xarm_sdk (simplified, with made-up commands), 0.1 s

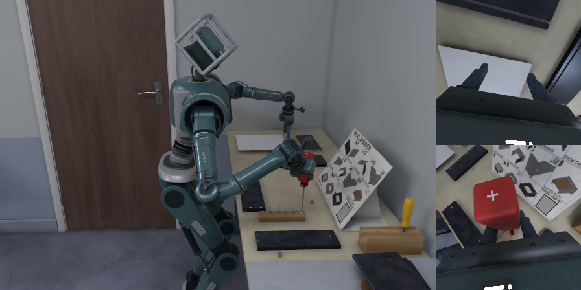R 421 -322 198, 41 58 -71, 82 -57 0, 42. L 502 445 87, -1 -1 -100, -1 -100 1, 84. Base. Camera 79 -1617 829, 1 93 -36, 100 -2 -1
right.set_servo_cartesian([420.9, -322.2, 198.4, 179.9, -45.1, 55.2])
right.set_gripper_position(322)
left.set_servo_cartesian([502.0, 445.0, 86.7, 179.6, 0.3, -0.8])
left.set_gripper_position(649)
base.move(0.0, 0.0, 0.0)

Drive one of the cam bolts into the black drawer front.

right.set_servo_cartesian([421.1, -322.0, 195.4, 179.9, -45.2, 55.2])
right.set_gripper_position(247)
left.set_servo_cartesian([501.6, 445.2, 86.4, 179.6, 0.3, -0.8])
base.move(-0.1, -0.2, 0.0)
